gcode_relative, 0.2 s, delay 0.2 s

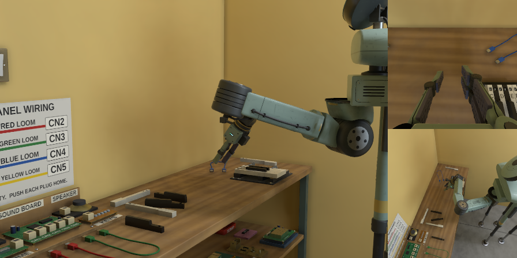R 656 -267 99, 55 -17 -82, -29 -96 0, 40. Base. Camera 315 1402 440, 25 -96 -14, -97 -26 0

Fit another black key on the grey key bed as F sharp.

G91 G1 X21.3 Y51.3 Z0.0 A-1.3 B-3.8 C-0.1 S39.7
